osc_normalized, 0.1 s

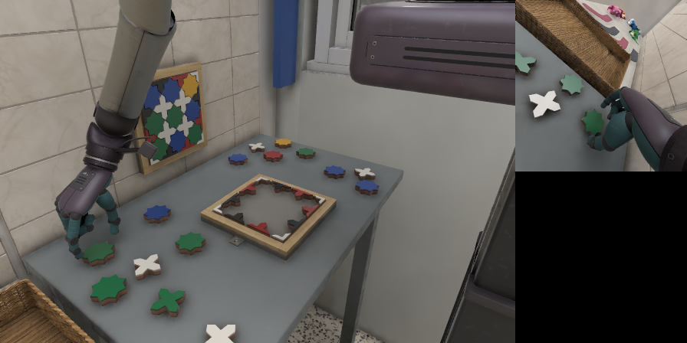R 536 311 40, -1 -1 -100, -11 99 -1, 42, tips 15 8 124, 14 86 126, 7 43 74, -10 40 66, -22 39 60. Base. Camera -7 540 449, 52 -71 -47, -81 -59 -1

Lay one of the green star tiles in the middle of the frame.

[0.000, 0.000, 0.000, 0.000, 0.000, 0.000, 0.12, 0.000, 0.000, 0.000, 0.000, 0.000, 0.000, 0.000, 0.000, 0.000, 0.000, 0.000, 0.000, 0.000, 0.000, 0.000, 0.000, 0.000, 0.000]
